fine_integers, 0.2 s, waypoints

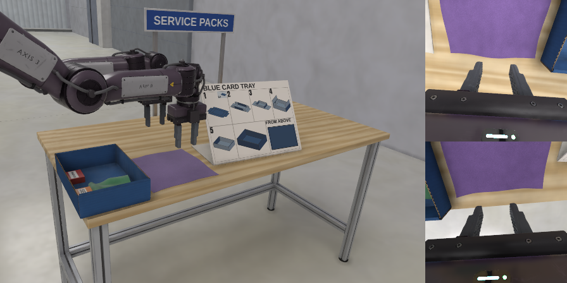R 642 -61 140, 0 0 -100, 100 -1 0, 44. L 641 150 141, 0 0 -100, -100 1 0, 44. Base. Camera 130 -879 533, 56 74 -37, 81 -58 7
64182,-6113,14040,-22291,-22136,-42,4434,64146,14983,14077,22123,-22274,57,4427,0,0,0

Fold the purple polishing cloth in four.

64183,-6134,12061,-22293,-22141,-26,4434,64204,14969,12100,22112,-22287,63,4427,-5,16,2
